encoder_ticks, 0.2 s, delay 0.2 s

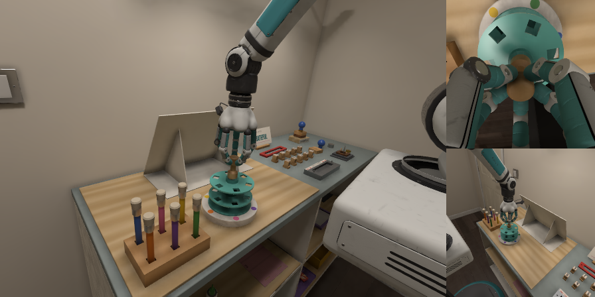R joints -6 14 126 0 40 164, 470 44 181, -1 0 -100, -93 -37 0, 23, tips 0 -19 146, 18 -6 146, 12 16 146, -12 16 146, -19 -6 146. Torso joints 779. Base. Camera 111 480 420, 64 -69 -35, -71 -70 8
1981,2208,3484,2051,2503,3913,23,0,-19,146,18,-6,146,12,16,146,-12,16,146,-19,-6,146,779,0,0,2048

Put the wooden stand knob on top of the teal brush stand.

1981,2206,3487,2053,2496,3940,8,0,-12,143,10,-3,142,6,9,142,-7,8,142,-11,-4,143,779,0,0,2048
